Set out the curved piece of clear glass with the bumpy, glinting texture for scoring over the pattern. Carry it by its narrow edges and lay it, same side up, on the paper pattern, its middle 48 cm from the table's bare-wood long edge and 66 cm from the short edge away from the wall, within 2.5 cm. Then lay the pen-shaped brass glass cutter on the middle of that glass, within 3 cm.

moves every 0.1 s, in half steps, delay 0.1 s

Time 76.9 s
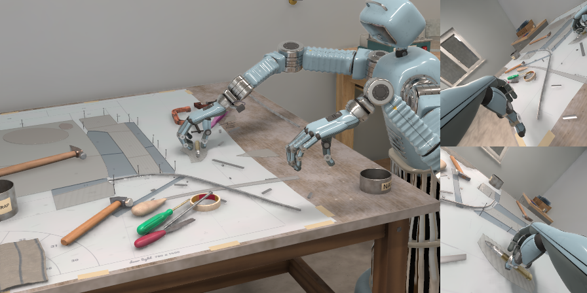C520 R471684756500600500400500490028t516567628i525611628m506610627r489610622l472609607e557626818 L553657635500600500600500510075t516457628i524365627m507365628r489364622l472362606e643663628

R503460501t500484501i500516499m500516500r500515501l500517500
R510448503i500513499r500513500l500514500
R522436502t500495498
R543430505
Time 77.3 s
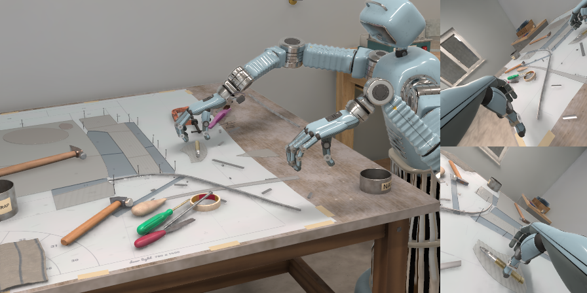C520 R471676756500600500400500490058t516552629i525626627m506625627r489625623l472628607e558622819 L553657635500600500600500510075t516457628i524365627m507365628r489364622l472362606e643663628

R559432507r500501500l500501500
R561442508
R552452506
R536468503
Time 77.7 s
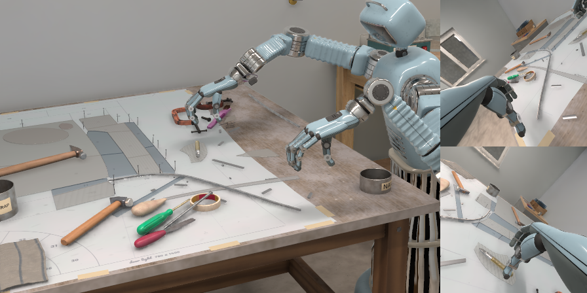C520 R483661758499600500400499490060t516550628i525627627m506627627r489628623l472631606e562614826 L553657635500600500600500510075t516457628i524365627m507365628r489364622l472362606e643663628

R522482502
R510490503499500498500
hold
hold
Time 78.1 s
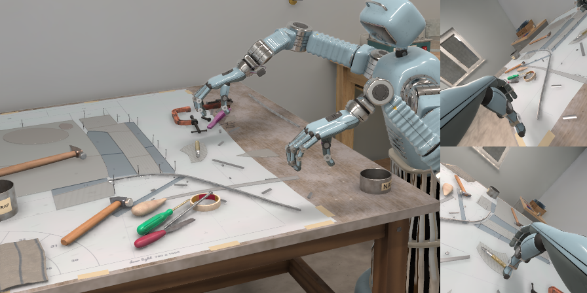C520 R488656758500600500400500490060t516550628i525627627m506627627r489628623l472631606e565611828 L553657635500600500600500510075t516457628i524365627m507365628r489364622l472362606e643663628

hold
R502500499
hold
hold
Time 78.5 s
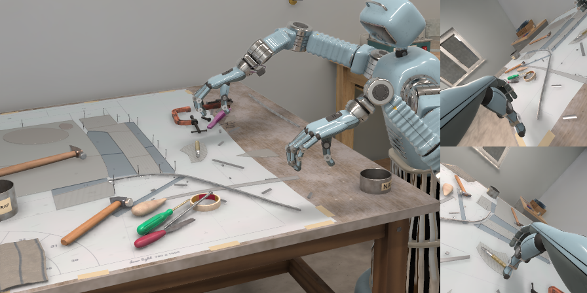C520 R488656758500600500400500490060t516550628i525627627m506627627r489628623l472631606e565611828 L553657635500600500599500510075t516457628i524365627m507365628r489364622l472362606e643663628

hold
hold
hold
hold
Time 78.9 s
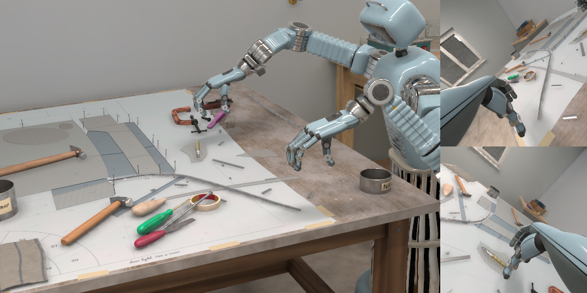C520 R488656758500600500400500490060t516550628i525627627m506627627r489628623l472631606e565611828 L553657635500600500600500510075t516457628i524365627m507365628r489364622l472362606e643663628

done
